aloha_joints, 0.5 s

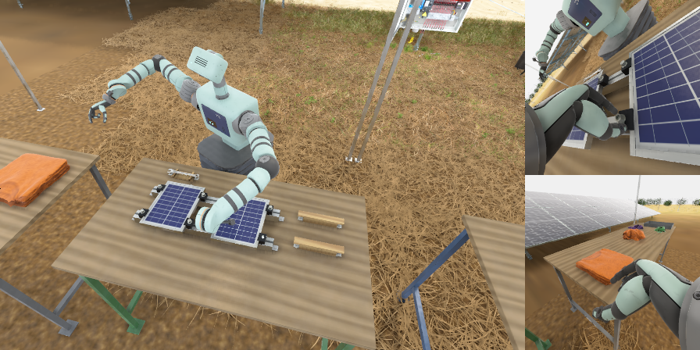R joints 121 119 -119 111 -112 32 -101, 517 -471 191, 49 50 -71, 71 -70 -1, 35, tips 13 7 105, 13 71 105, 5 36 62. L joints 81 78 -80 68 -81 116 29, 486 389 82, -2 -4 -100, 46 89 -5, 12, tips 13 -22 104, 13 -56 105, 5 -37 62. Torso joints 205. Base. Camera 821 941 966, -54 -47 -70, -67 74 3
[1.422, 1.367, -1.395, 1.186, -1.405, 2.018, 0.501, 0.15, 0.013, -0.022, 0.104, 0.013, -0.056, 0.105, 0.005, -0.037, 0.062, 2.105, 2.072, -2.078, 1.942, -1.953, 0.557, -1.759, 0.43, 0.013, 0.007, 0.105, 0.013, 0.071, 0.105, 0.005, 0.036, 0.062, 0.205, 0.000, 0.000, 0.000]

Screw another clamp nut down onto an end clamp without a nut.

[1.152, 1.689, -1.189, 1.636, -1.030, 1.093, 1.669, 0.14, 0.013, -0.022, 0.104, 0.013, -0.056, 0.105, 0.005, -0.037, 0.062, 2.104, 2.068, -2.080, 1.939, -1.954, 0.556, -1.756, 0.43, 0.013, 0.007, 0.105, 0.013, 0.072, 0.105, 0.005, 0.037, 0.062, 0.205, 0.000, 0.000, 0.000]
